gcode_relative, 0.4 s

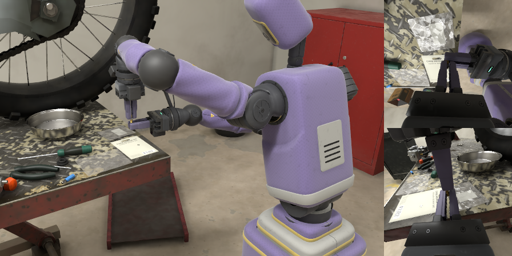R 359 332 31, 13 99 0, 99 -13 0, 5. L 362 336 63, 1 0 -100, -13 -99 0, 4. Camera -538 761 447, 75 -52 -39, -56 -83 2

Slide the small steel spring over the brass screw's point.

T1 G91 G1 X0.0 Y0.0 Z0.0 A0.0 B0.0 C0.0 S4.4
T2 G91 G1 X-0.4 Y2.8 Z-0.5 A0.0 B0.0 C0.0 S5.2
